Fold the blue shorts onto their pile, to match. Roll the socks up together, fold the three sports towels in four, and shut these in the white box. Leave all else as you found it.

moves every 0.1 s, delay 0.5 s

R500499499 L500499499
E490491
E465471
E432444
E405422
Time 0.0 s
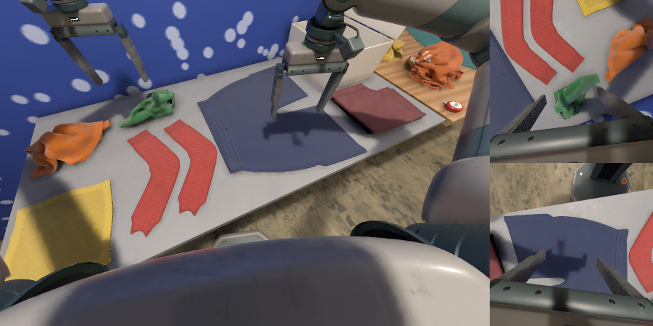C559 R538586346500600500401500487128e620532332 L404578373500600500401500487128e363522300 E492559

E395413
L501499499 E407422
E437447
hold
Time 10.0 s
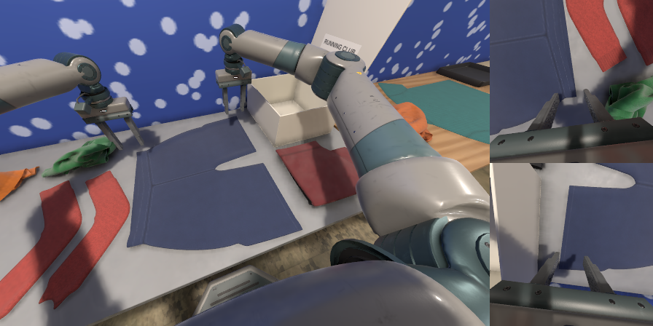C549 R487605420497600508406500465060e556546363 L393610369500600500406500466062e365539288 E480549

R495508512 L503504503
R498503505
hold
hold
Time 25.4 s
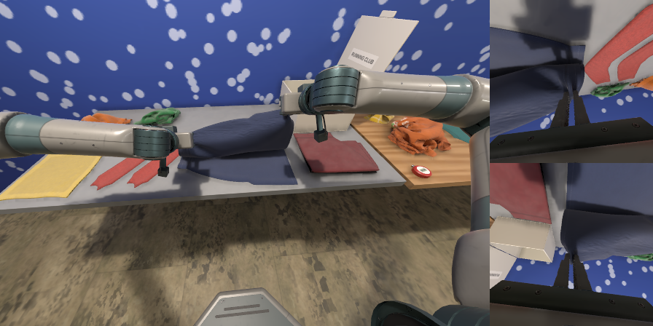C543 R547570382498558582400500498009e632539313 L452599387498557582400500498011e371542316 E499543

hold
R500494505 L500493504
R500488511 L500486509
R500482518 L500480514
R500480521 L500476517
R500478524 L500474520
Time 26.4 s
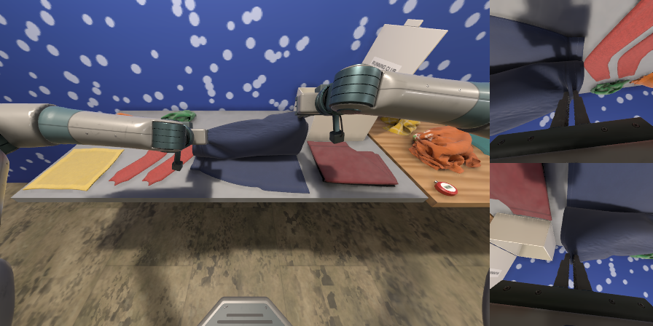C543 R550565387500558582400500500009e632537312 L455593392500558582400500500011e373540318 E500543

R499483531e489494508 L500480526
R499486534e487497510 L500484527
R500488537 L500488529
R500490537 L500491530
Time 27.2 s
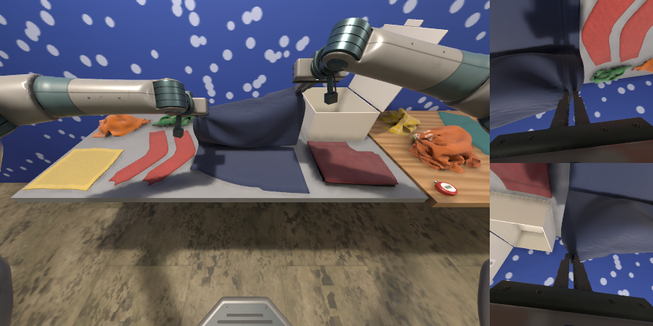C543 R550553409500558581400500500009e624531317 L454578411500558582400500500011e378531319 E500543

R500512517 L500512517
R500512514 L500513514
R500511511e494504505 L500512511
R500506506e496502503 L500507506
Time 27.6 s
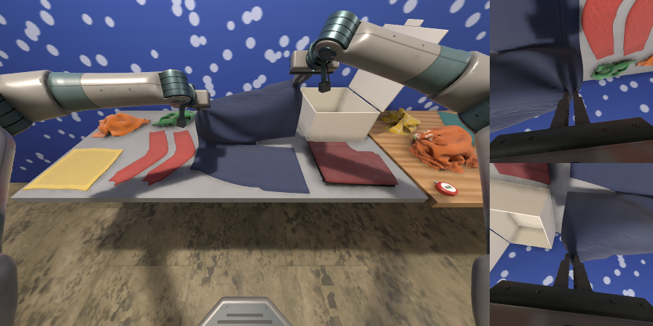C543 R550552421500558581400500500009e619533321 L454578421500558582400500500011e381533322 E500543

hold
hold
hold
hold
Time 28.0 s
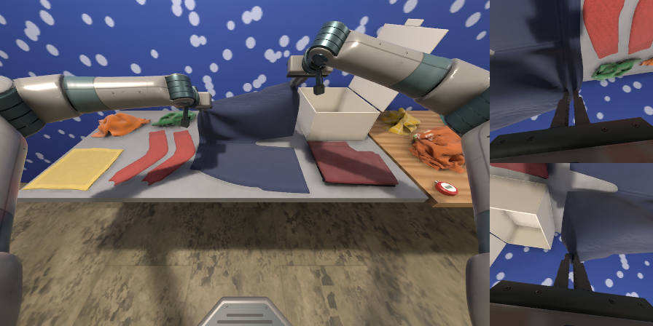C543 R550557427500558582400500500009e617535323 L454583427500558582400500500011e384535324 E500543

hold
hold
L500499499
hold
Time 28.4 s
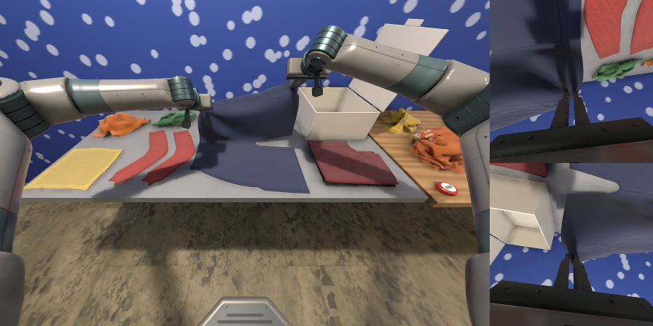C543 R550557428500558582400500500009e617535323 L454583427500557582400500500011e384535324 E500543

hold
hold
hold
hold
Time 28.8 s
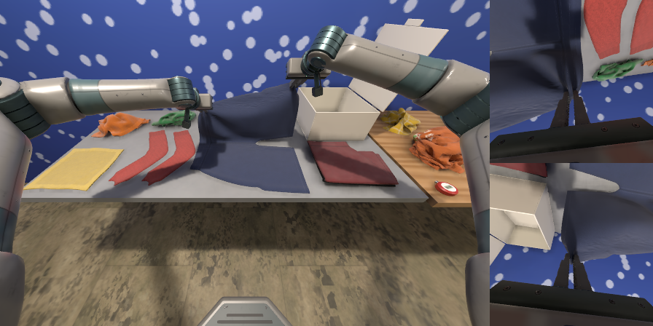C543 R550557428500558582400500500009e617535323 L454583427500557582400500500011e384535324 E500543

hold
hold
hold
hold
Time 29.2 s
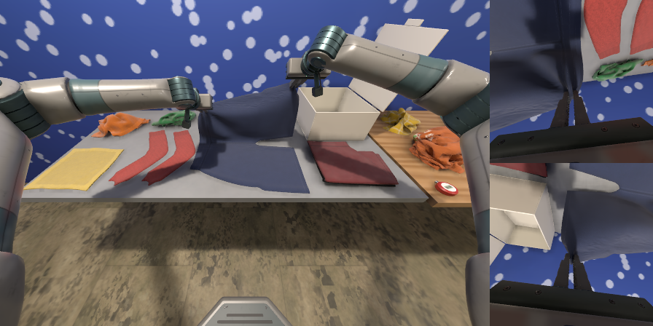C543 R550557428500558582400500500009e617535323 L454583428500557582400500500011e384535324 E500543

hold
hold
hold
hold
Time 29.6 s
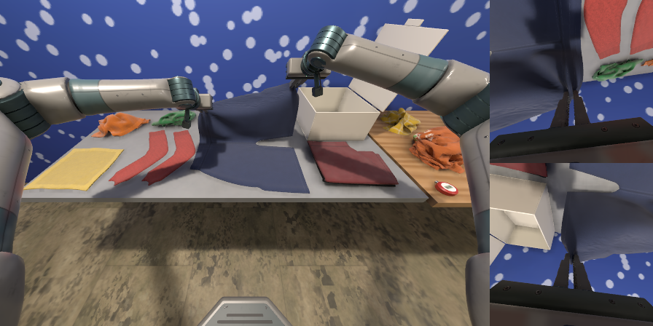C543 R550557428500558582400500500009e617535323 L454583428500557582400500500011e384535324 E500543

hold
hold
hold
R500499491 L500500491
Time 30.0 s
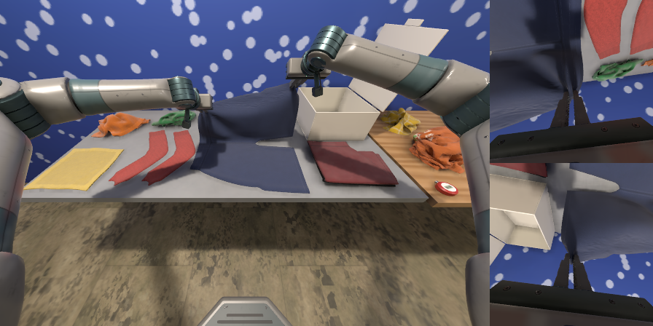C543 R550557428500558582400500500009e617535323 L454583428500557582400500500011e384535324 E500543

R500500483 L500501482
R500501475 L500502474
R500502471 L500503472
R500504470 L500505475e492501495
R501507471 L500507478
R500511470 L500508480
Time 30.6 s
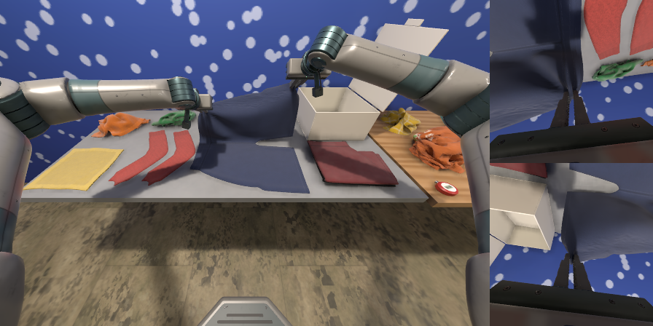C543 R550557424500557582400500500009e618535322 L454584424500557582400500500011e383536324 E500543

R500515469 L500509480
R500519468e512506492 L500511480
R500523467 L500513480
R500526466 L500514481
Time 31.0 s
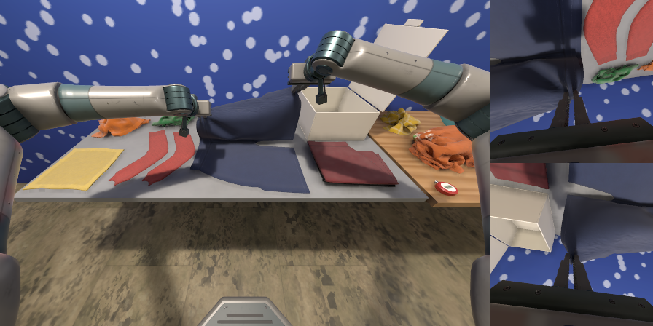C543 R550559416500557582400500500009e623536319 L454586416500557582400500500011e380536322 E500543

R500528465 L500515481
R500531465 L500517482e496509499
R500533465 L500518482e498510500
R500534465 L500518483e498510500
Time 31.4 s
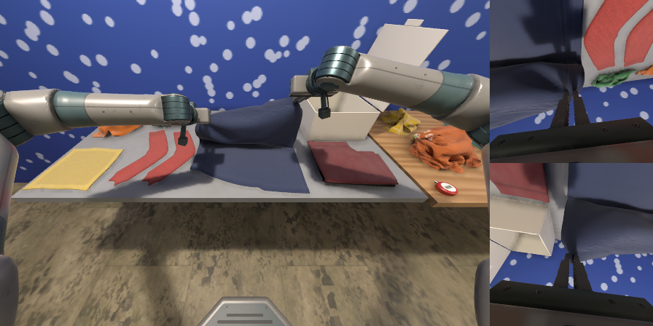C543 R550566405500557582400500500009e627538316 L454590409500557582400500500011e377539321 E500543

R501535466 L499518483e498512500
R500535466 L500519483e498511500
R500536466 L500518484
R500536467 L500518485
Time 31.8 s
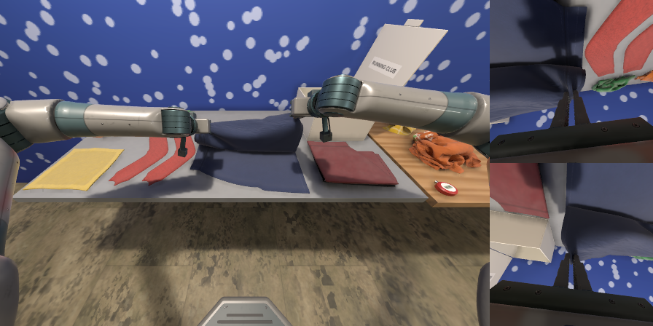C543 R550579391500557582400500500009e631544314 L454597402500557582400500500011e376542320 E500543

R500535469 L500518486
R500535470e502523498 L500518486
R500533471e502521498 L500517487
R500529476e500518499 L500516487
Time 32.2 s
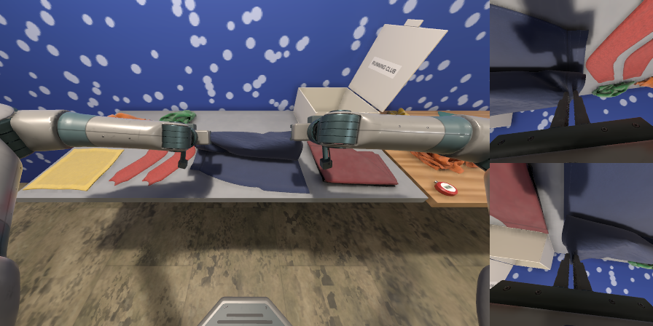C543 R550590380500557582400500500009e634551312 L454603398500557582400500500011e375546320 E500543

R500518485 L500514489
R500507494 L499509492
L499504496
hold
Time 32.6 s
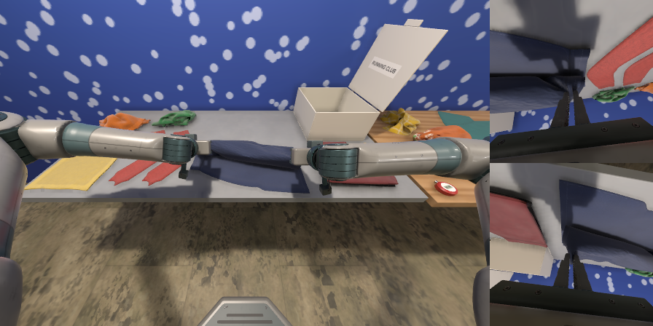C543 R550603370500557582400500500009e635560311 L454610393500557582400500500011e374551320 E500543

hold
R500499499
hold
hold
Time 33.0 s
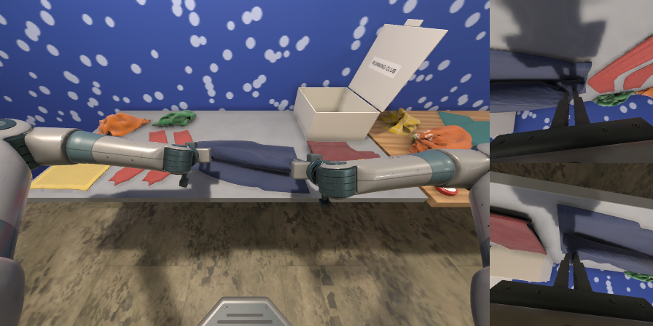C543 R550608366500557582400500500009e634563311 L454614390500557582400500500011e374553320 E500543

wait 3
R500500499e500499500 Le501498501
Re499498500 L500500499e502496502
Re499497499 Le502495502
Re499496499 Le502496502
Re499495499 Le502495501
Re499495499 Le502495501
Re499494498 Le502494501
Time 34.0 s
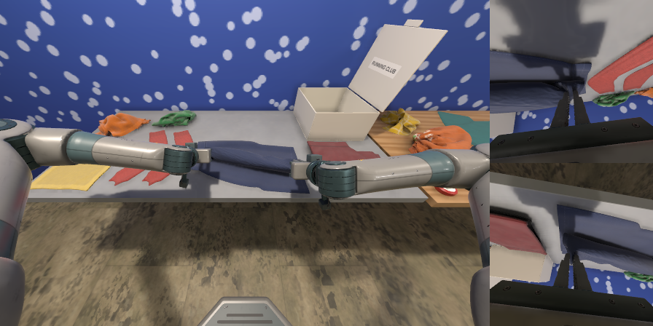C543 R550609366500558582400500500009e634564311 L454615390500557582400500500011e374553320 E500543

Re499492498 Le503493501
Re499491498 Le503492501
Re499492498 Le503493501
Re499493497 Le503494501
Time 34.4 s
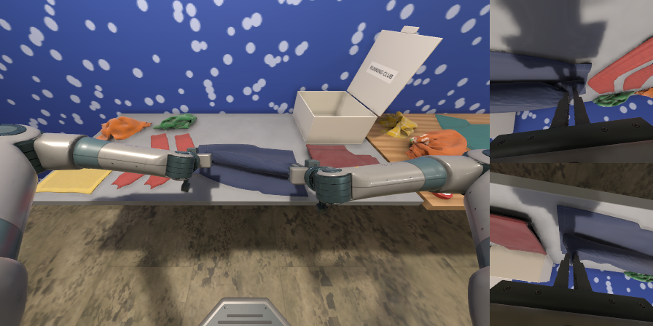C543 R550615366500557582400500500009e634568311 L454621390500557582400500500011e375557320 E500543

Re499492497 Le503493501
Re498491497 Le504492501
Re498490497 Le504491500
Re498489497 Le504491500
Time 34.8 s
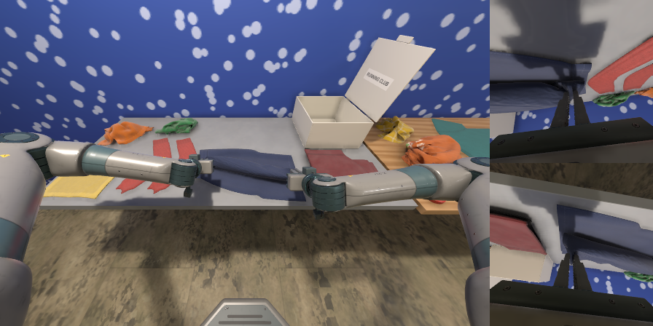C543 R550623366500557582400500500009e634573310 L454629390500557582400500500011e376563321 E500543

Re498489497 Le505491500
Re497489497 Le505490500
Re497488498 L500499499e505490500
Re497487498 Le505490500
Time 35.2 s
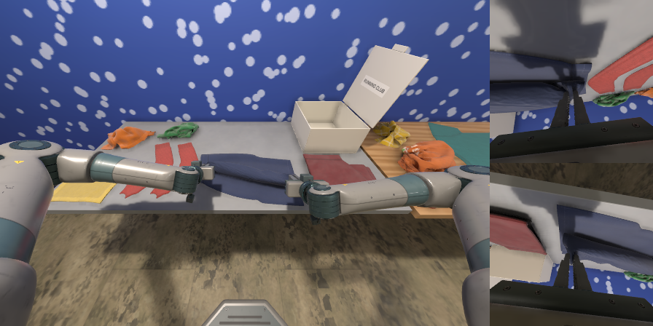C543 R550633366500557582400500500009e633580309 L454639390500557582400500500011e377570321 E500543

Re497489498 Le505491500
Re498491498 Le504493500
Re498493499 Le503495500
R500498499 L500498499
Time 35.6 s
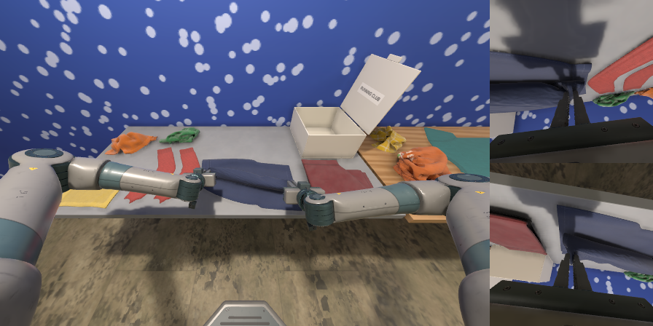C543 R550641366500557582400500500009e632584307 L454648390500557582400500500011e378574321 E500543

Re499496500 Le502496500
R500498498
hold
hold
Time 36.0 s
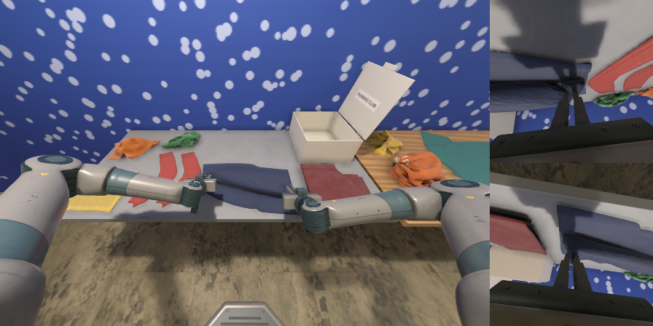C543 R550649366500557582400500500009e632588307 L454655390500557582400500500011e379579320 E500543

hold
hold
hold
hold
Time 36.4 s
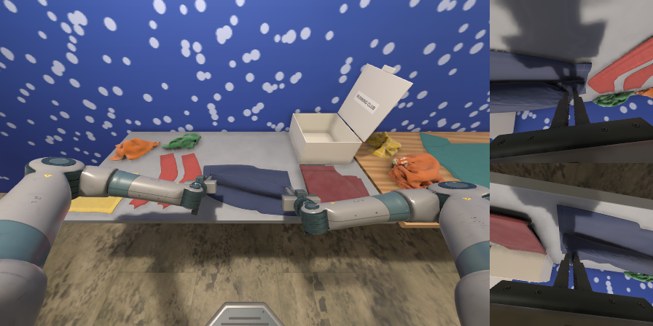C543 R550650366500558582400500500009e631589306 L454657390500557582400500500011e380580320 E500543

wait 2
R500501497503500500500 L500498497502500500500
R500503494507500500500 L499499495504500500500
R500506490512500500500 L499500493507500500500
R501507487514500500500 L499500492508500500500
R501508485516500500500 L500500492509500500500
R501508484517500500500e494527488 L500500491510500500500
R500508484518500500500 L499501491510500500500
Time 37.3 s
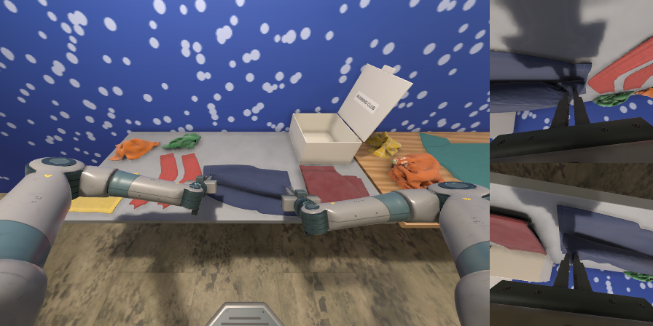C543 R550651365500556583400500500009e631591305 L454657390500556583400500500011e380581320 E500543

R500508484518500500500 L499500490510500500500
R500508484517500500500 L499501491510499500500
R500507485515500500500 L499500491509499500500e504513497
R501505487513500500500 L500500492508500500500
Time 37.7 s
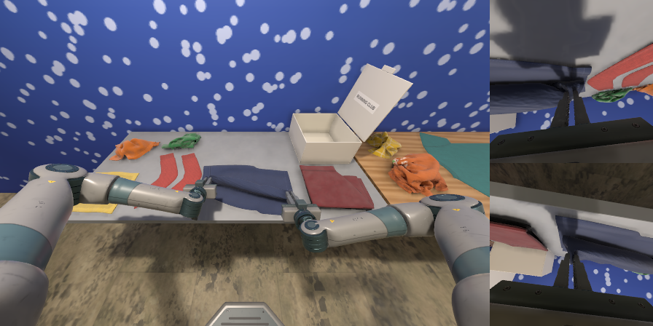C543 R550654361500539592400500500009e630601301 L454657387500547588400500500011e379587318 E500543

R500504489510500500500 L500499494506500500500
R500502493506500500500
R500501496503501500500 L499498498
hold
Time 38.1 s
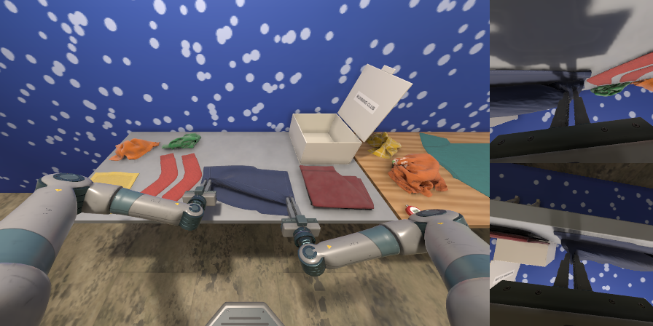C543 R550657356500521598400500500009e628611296 L454658384500537593400500500011e380593316 E500543

hold
hold
hold
R501500498500500500510 L499500499500500500510
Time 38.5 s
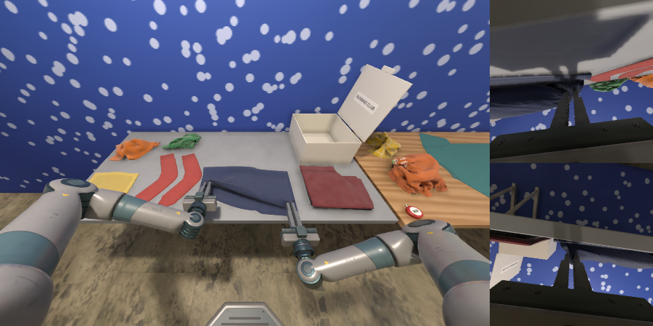C543 R550659353499509600400500499009e626615294 L454658382500531595400500500011e381595315 E500543

R501501497500500500520 L499501498500500500519
R502501495 L498502497
R501501494500500500510 L499502495500500500510
R502500492 L498501492
R503499490500500500510 L497499489500500500510
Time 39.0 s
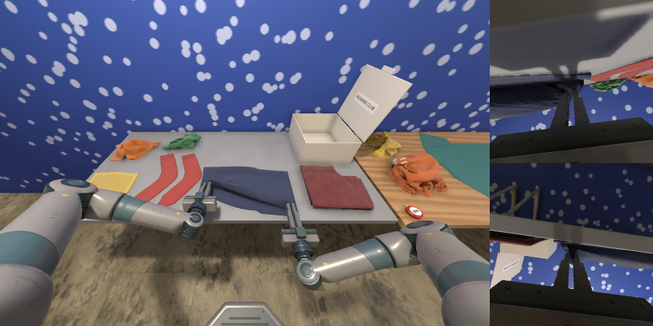C543 R550659353500509600400500500009e625615294 L454658382500531595400500500011e380595315 E500543

R504498487e506504489 L497497486
R503497485500500500504e508505486 L497495484500500500503
R502494484497500500500 L498492482498500500500
R501490483493500500503 L499489481495500500504e494491500
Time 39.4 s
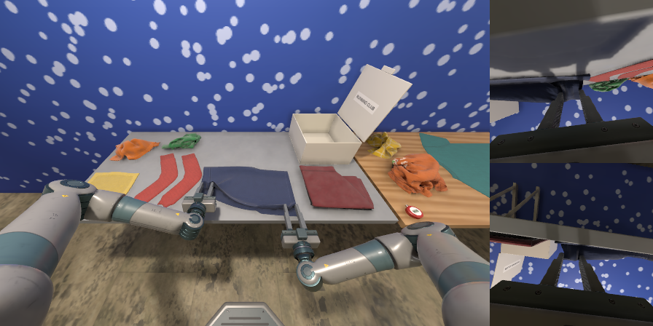C543 R551660351500509600400500500039e626616293 L454659381500531595400500500040e380596314 E500543

R500486483488500500500 L499485480491499500500e493485502
R500483483485500500503 L500483479488500500503e492479503
R500482484485500500500 L500482480487500500500
R500484486486500500500 L500485483489500500500
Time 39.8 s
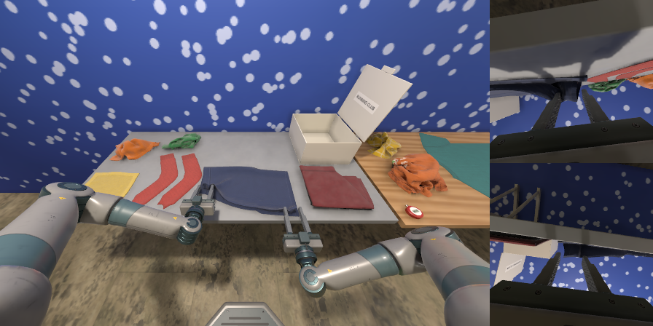C543 R552659347500509600400500500053e628617288 L453658377500532595400500500053e378596312 E500543

R500490490 L500490489493500500500
hold
hold
R500499500500500499500
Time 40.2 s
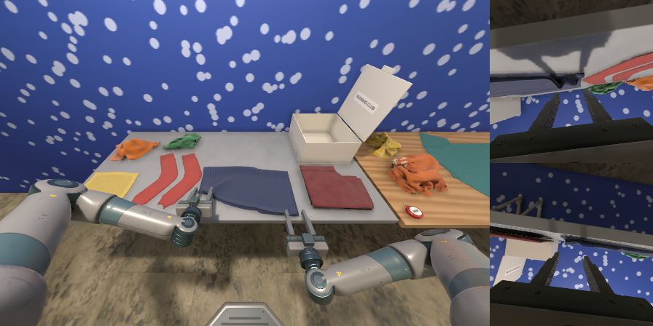C543 R552655341500524597400500500059e632612288 L452653370500542591400500500060e374589313 E500543

hold
hold
B500500499
B502504492
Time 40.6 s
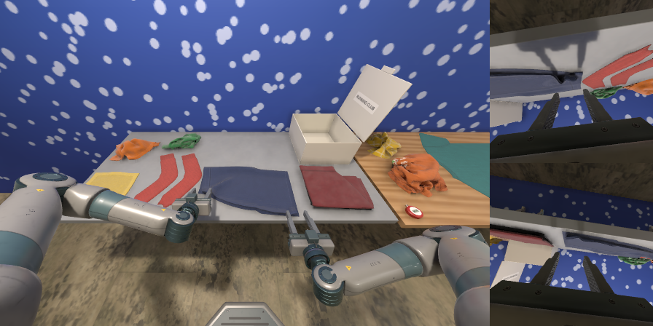C543 R552651338500534594400500500059e634611289 L452650366500550587400500500060e373587313 E500543

B505510480
B509516465
B513522452
B516527442
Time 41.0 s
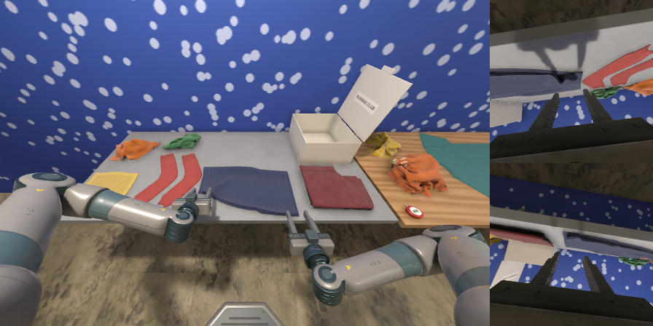C543 R552651338500534594400500500059e634611289 L452650366500550587400500500060e373587313 E500543

B518531434
B520533429
B520534426
B520533428
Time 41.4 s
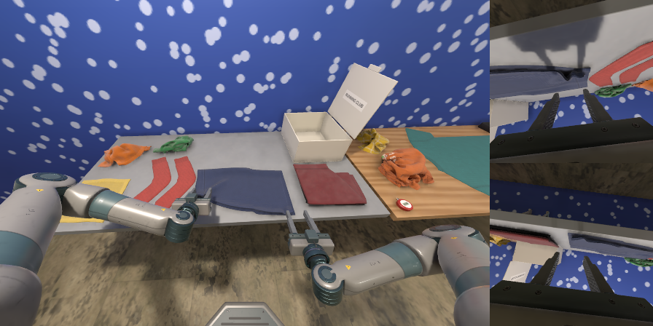C543 R552651339500534594400500500059e633611289 L452650367500550587400500500060e373587314 E500543

B519530433
B516527440
B513522450
B510517463
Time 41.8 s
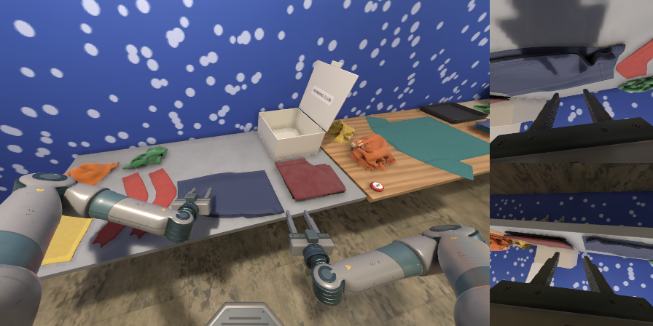C543 R552651338500534594400500500059e634611289 L452650366500550587400500500060e374587313 E500543

B506510477
hold
hold
B500500500
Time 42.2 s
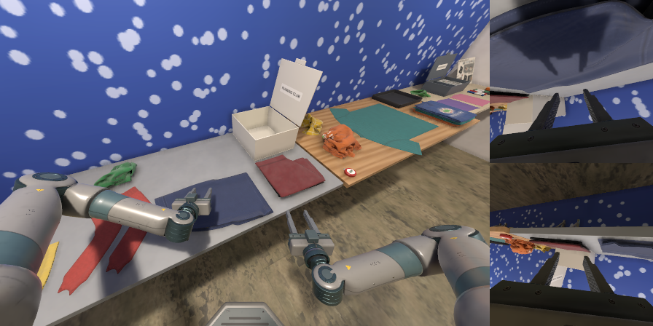C543 R552651338500534594400501500059e634611288 L452650366500550587400500500060e374587313 E500543

R497498500498499500500 L500498500498502502500
R492497502497497499503 L499498503496503504503
R489495503495496499500 L498497504495505505500
R489495503494495498504 L499496503495506506500
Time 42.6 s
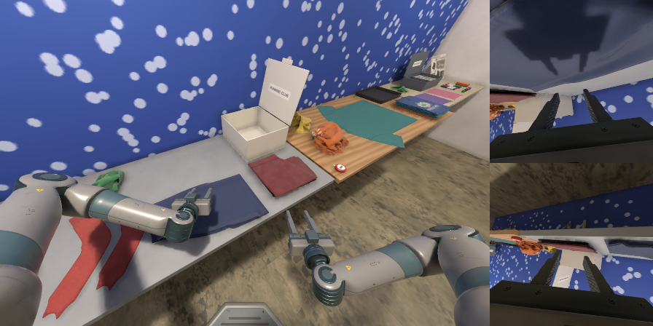C543 R552651338500534594400500500059e634611288 L452650366500550587400500500060e374587313 E500543

R488493503494495498500 L498496503494506507500
R487493504494494498505 L499495503493507507500
R486494504493494498500 L498495504493507507500
R490496503495495499500 L498495504493507507500
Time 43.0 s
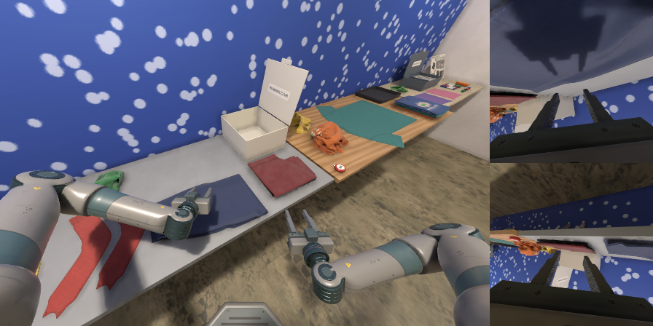C543 R550651339498537593400501497059e633609290 L452650367501553585400496503063e373584314 E500543

R494497501 L498496502495505505500
hold
hold
hold
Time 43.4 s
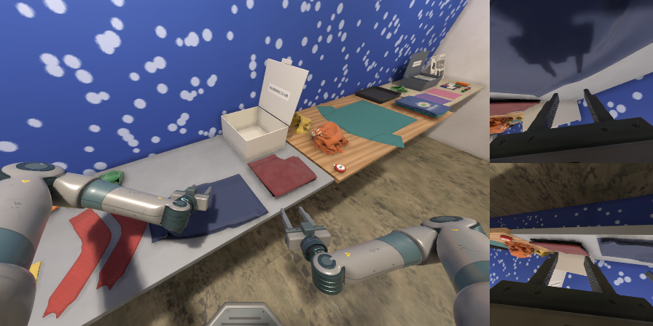C543 R545649341492546589401503489064e633606294 L451648369503560580402487513063e371577315 E500543

hold
R494499508e493497510 L500499501498502502500e503491504
R489499517e488495517 L499498502496504505503
R485499525 L498496503494505507500
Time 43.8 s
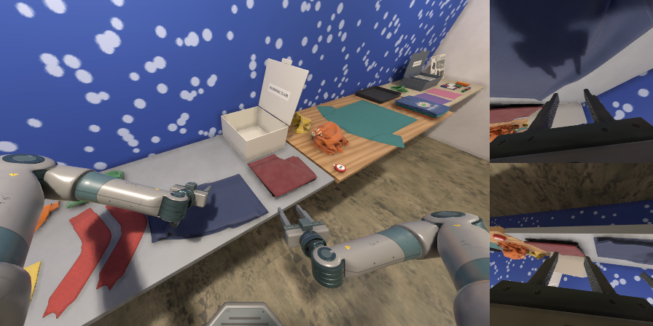C543 R544648341490547588401503488064e633604295 L451648369504563577403485517063e370573315 E500543

R485500526499500500503 L497496503493506507500
R485499522498500500500 L498495504492507508500
R487499517497499499500 L497495504492508509500
R487499512494499499500 L497494504491509510500
R487498510491498499500 L497494505490510510503
